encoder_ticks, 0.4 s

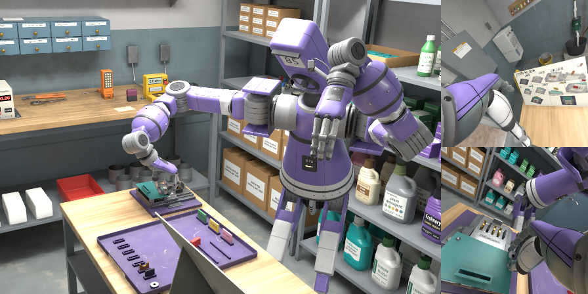R joints 110 97 -102 99 115 -96 -134, 247 -460 75, 0 0 -100, -67 74 0, 15, tips 14 29 124, 24 59 126, 7 60 125, -10 40 64. L joints 127 25 -47 84 59 -114 43, 569 124 453, 0 0 -100, -100 0 0, 96, tips 15 12 123, 21 -106 124, 4 -106 125, -13 -107 122. Torso joints 409. Base. Camera 1639 302 834, -87 -35 -35, -39 92 4
3294,3156,893,3172,3359,956,523,15,14,29,124,24,59,126,7,60,125,-10,40,64,3492,2330,1510,3004,2721,753,2536,96,15,12,123,21,-106,124,4,-106,125,-13,-107,122,409,0,0,2048

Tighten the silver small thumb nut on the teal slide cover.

3338,3309,840,3204,3481,1201,878,0,18,46,120,22,50,123,6,52,122,-10,40,60,3489,2330,1512,3006,2720,751,2537,96,15,12,123,21,-106,124,4,-106,125,-13,-107,122,410,0,0,2048
